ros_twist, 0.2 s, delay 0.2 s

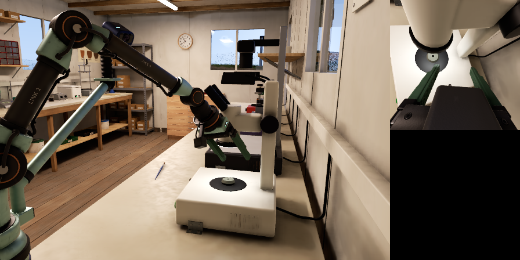R 367 469 209, 40 51 -76, 90 -36 23, 69. Camera 466 -349 451, -25 95 -20, 97 25 0

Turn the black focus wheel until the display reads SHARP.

twist: {linear: {x: 0.108, y: -0.006, z: 0.181}, angular: {x: -0.30, y: -0.25, z: 0.37}}
gripper: {position: 0.069}
